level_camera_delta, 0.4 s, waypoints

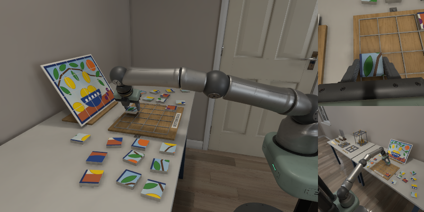R -121 366 860, 13 83 55, 97 0 -23, 53. Base. Camera 415, 1 38 92, 100 -2 0

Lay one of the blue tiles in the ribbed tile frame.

R499505500500500500487 B500500500
